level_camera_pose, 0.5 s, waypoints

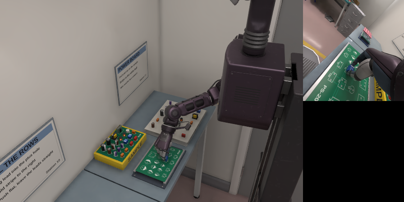R 35 952 893, 0 100 -3, -48 -3 -88, 5, tips 12 27 104, 13 52 105, 6 38 53, -9 36 47, -18 36 43. Base. Camera 1792, -2 59 81, 100 3 0
R509738473500600497452497412005t500500500i500500500m500500500r500500500l500500500 B500500500

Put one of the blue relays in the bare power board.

R509738473500600497452497412000t504527488i506472486r500499500
